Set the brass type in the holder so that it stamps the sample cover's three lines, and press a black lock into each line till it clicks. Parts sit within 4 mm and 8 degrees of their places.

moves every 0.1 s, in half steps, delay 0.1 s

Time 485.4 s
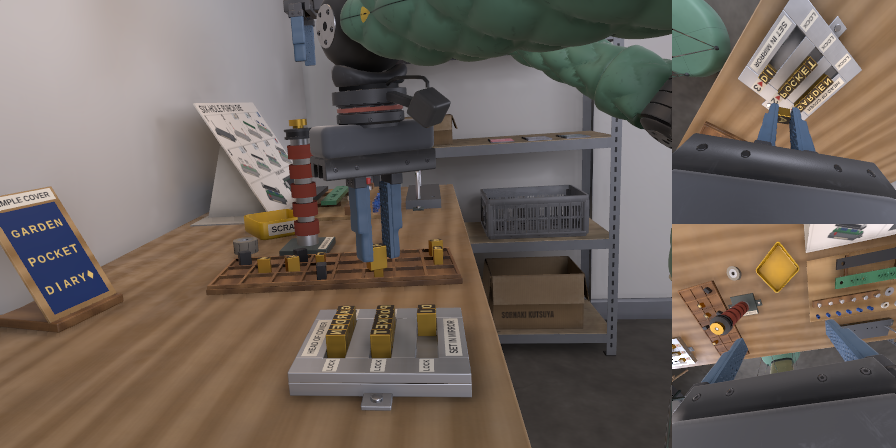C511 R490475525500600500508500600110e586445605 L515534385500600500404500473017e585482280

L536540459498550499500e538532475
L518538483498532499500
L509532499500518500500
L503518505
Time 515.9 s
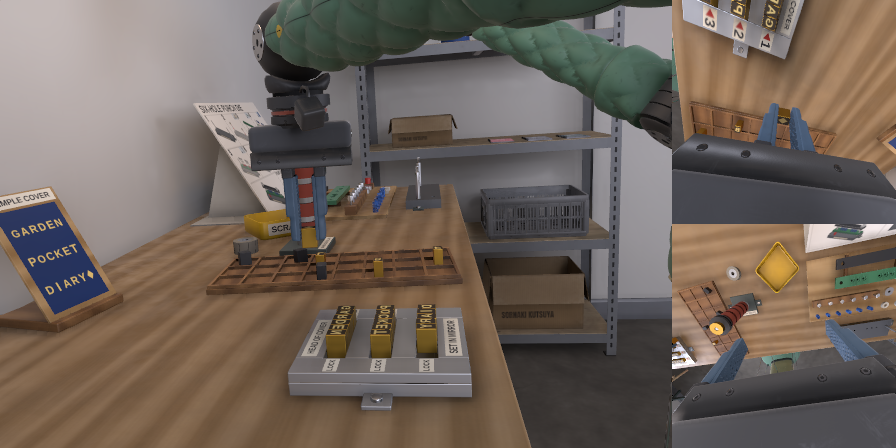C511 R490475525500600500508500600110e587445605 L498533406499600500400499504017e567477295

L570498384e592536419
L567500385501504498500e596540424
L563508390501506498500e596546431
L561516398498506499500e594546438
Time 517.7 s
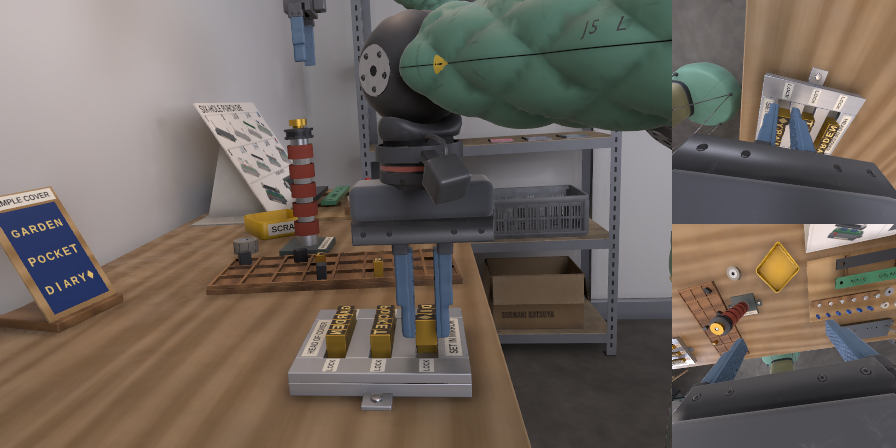C511 R490475525500600500508500600110e586445604 L521545366500600500401500514017e603494269

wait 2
L501496503
hold
L501498503
L503502505
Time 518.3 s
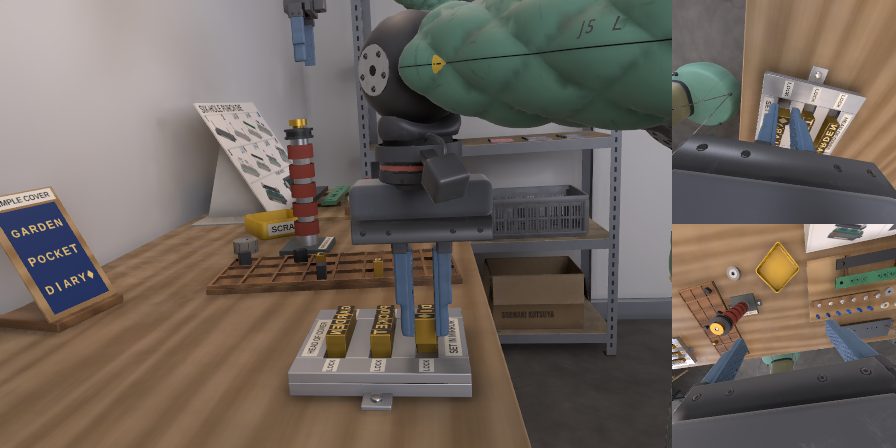C511 R490475525500600500508500600110e586445605 L521545366500600500401500514017e602494269

L504506506
L503508505
L503508503
L503508503
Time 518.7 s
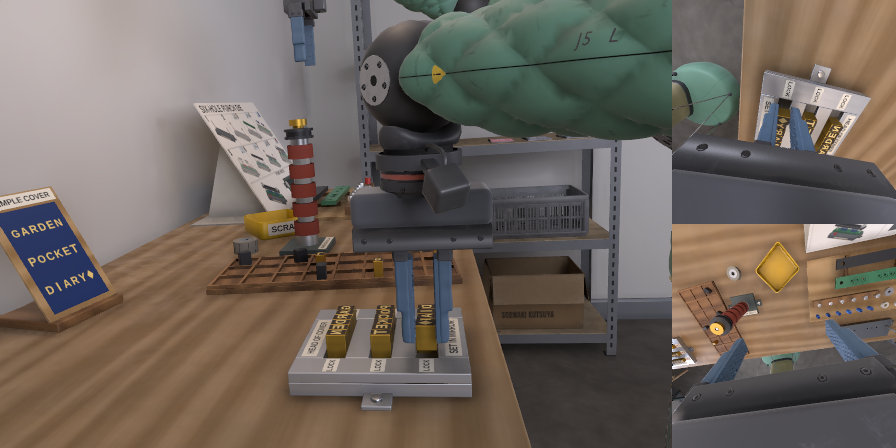C511 R490475525500600500508500600110e586445605 L521547367500600500401500514017e602494269

L503508503
L503504505
hold
hold
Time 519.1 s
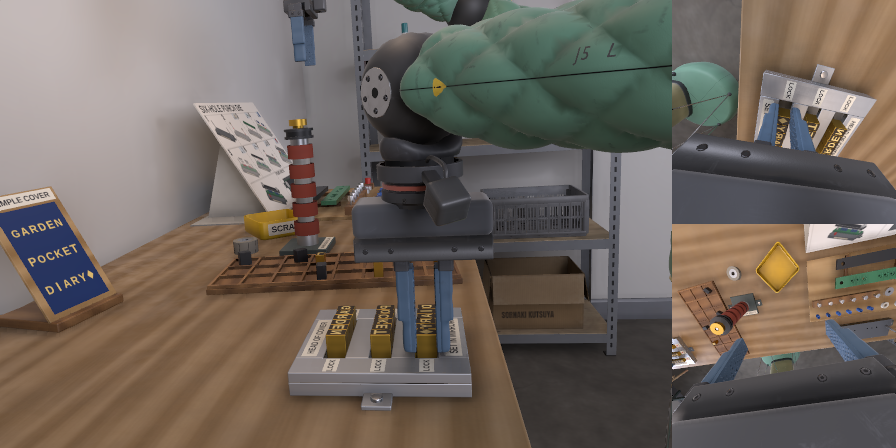C511 R490475525500600500508500600110e586445605 L522549367500600500401500514017e602495269

hold
L502498501500500500512
hold
hold
hold
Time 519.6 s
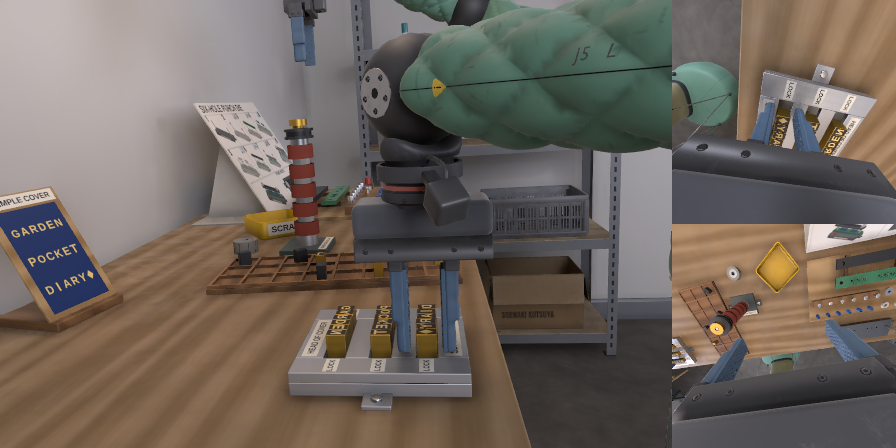C511 R490475525500600500508500600110e586445605 L522549367500600500401500514029e602495269

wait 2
L501480503
L501464504500504500500
L496448520500514500500e472476516
L487442540500526500500e454464525
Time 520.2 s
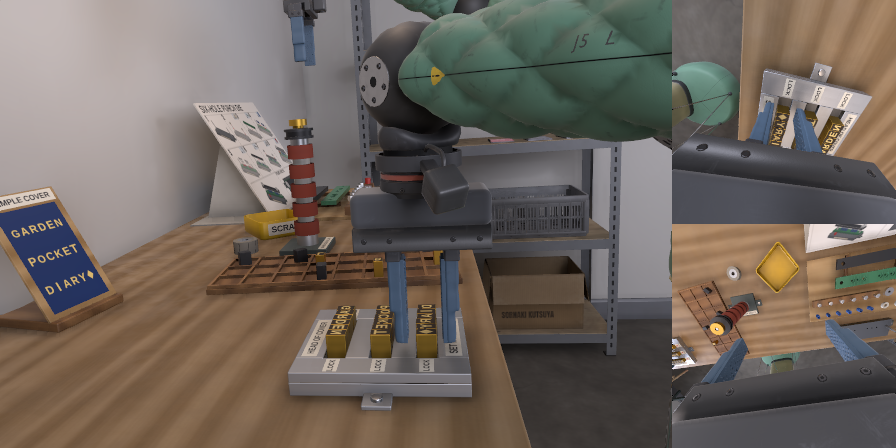C511 R490475525500600500508500600110e586445605 L521546368500600501401500515029e601494270

L475452570500540500500e425458543
L465468594499552502500e403460559
L461484607499558502500e393464570
L458492610500562500500e394468575
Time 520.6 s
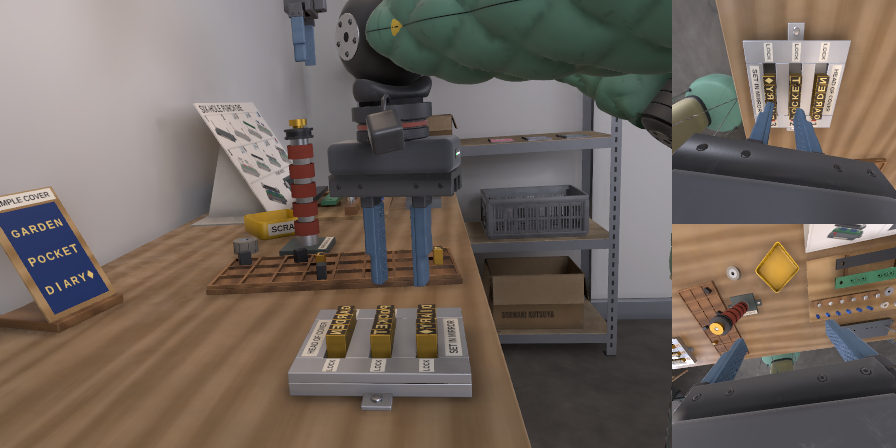C511 R490475525500600500508500600110e586445605 L516537381500600500409500541029e588486277

L460496609500562500500e395474581
L459496611500562500500e399480585
L459496611499562502500e401488592
L459498611499560502500e407494592
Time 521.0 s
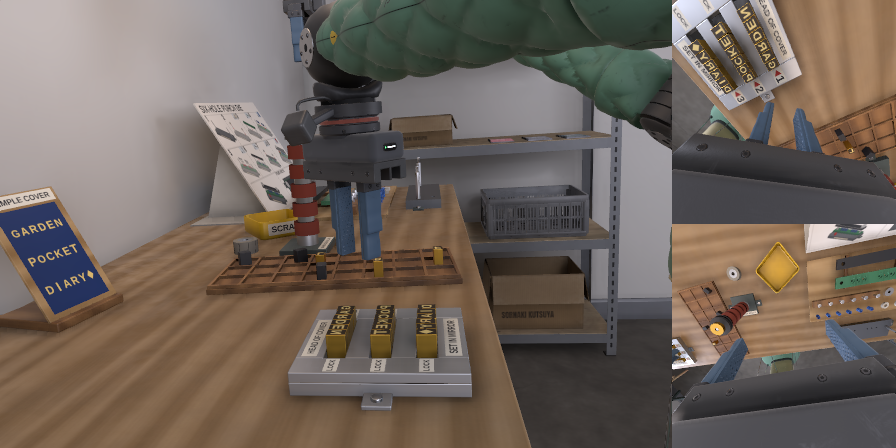C511 R490475525500600500508500600110e586445604 L506536407501600500442500581029e563478298

L461500607502560501500e415496592
L463500601502560501500e424496591
L468508584501552503500
L476514568499542502500
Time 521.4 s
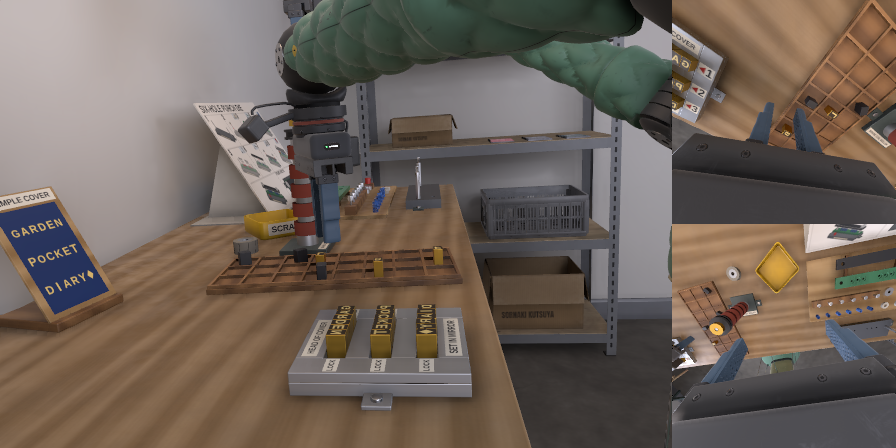C511 R490475526500600500508500600110e586445605 L498536427501600500478500597029e550477312

L487520540500528500500
L497524516502516501500
L500518500
L501508498
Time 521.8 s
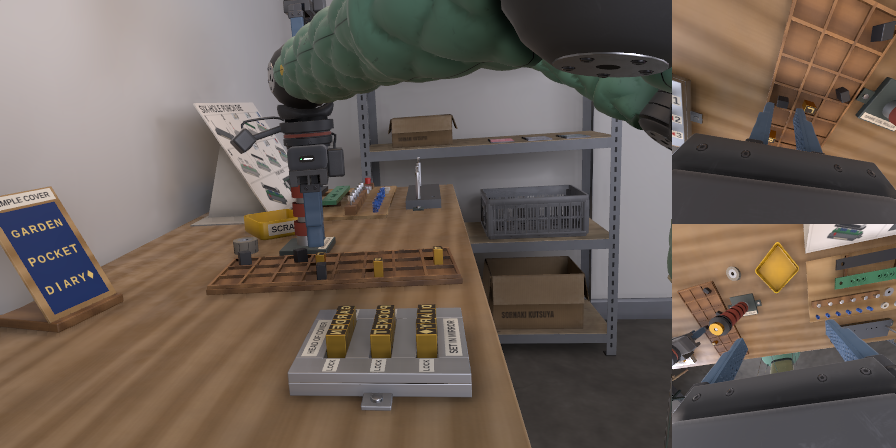C511 R490475526500600500508500600110e586445605 L495541437500600500500500600029e544479321

L501502498500500500500
hold
hold
hold
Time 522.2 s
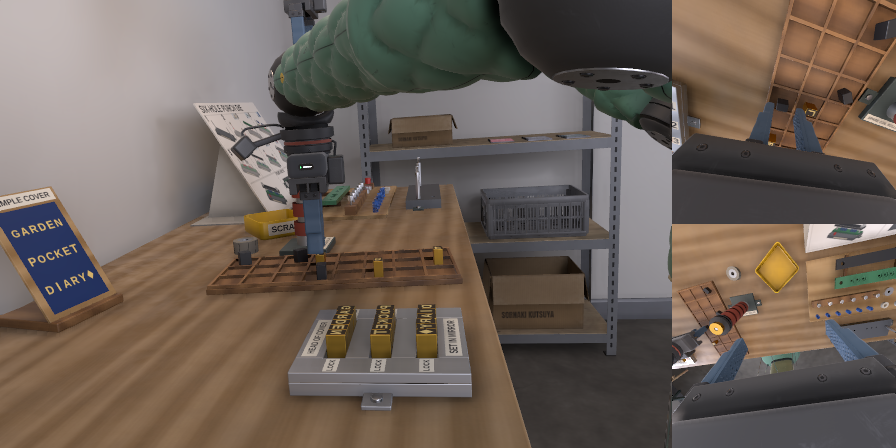C511 R490475526500600500508500600110e587445605 L494543437500600500501500600029e543480321

L503496499
hold
L503496497
hold
L503498497
hold
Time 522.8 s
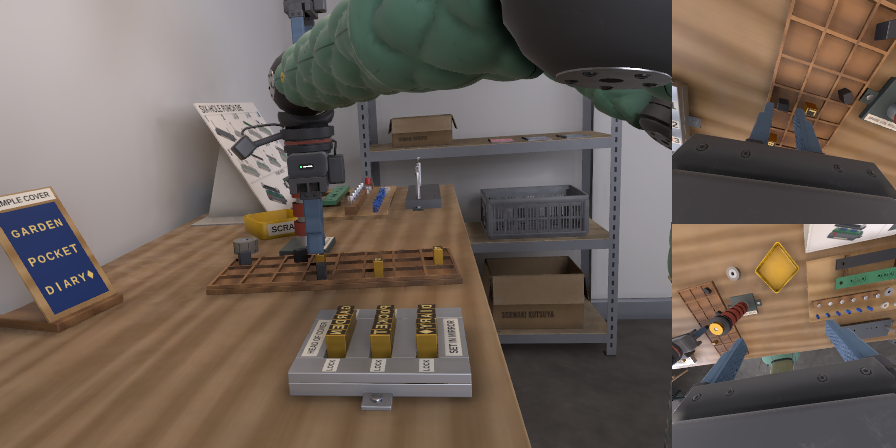C511 R490475526500600500508500600110e587445605 L494542437500600500501500600029e544480321

hold
hold
L502510501
L500524500500498500500
L501528498e491514508
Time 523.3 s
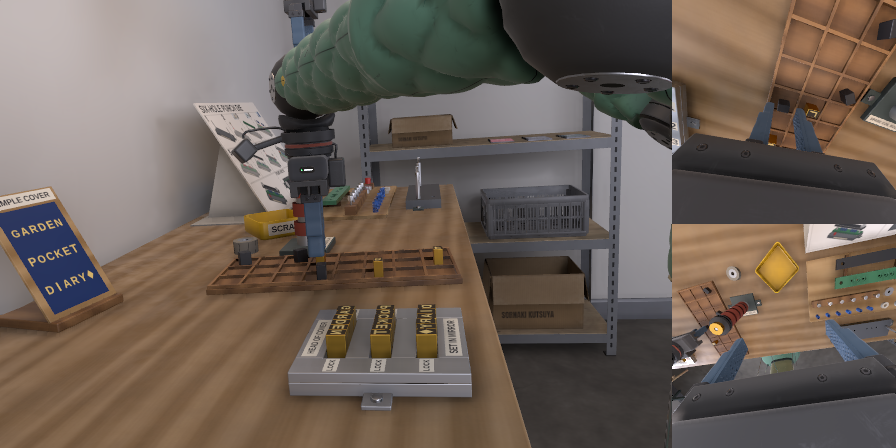C511 R490475526500600500508500600110e587445605 L494545437500600500500500600029e543482321

L501522498
L503512499
L503508499
hold
